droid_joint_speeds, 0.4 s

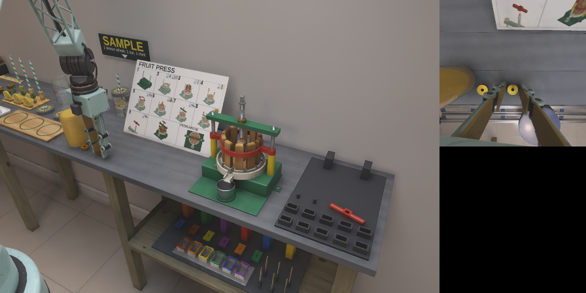R joints -28 44 114 -1 22 36, 644 329 25, -1 -1 -100, -12 -99 1, 42. Torso joints 151. Camera -55 -586 737, 72 41 -56, 48 -88 -2

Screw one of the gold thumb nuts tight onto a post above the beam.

[0.00, 0.02, -0.01, 0.00, -0.01, 0.00, 0.76, 0.000]
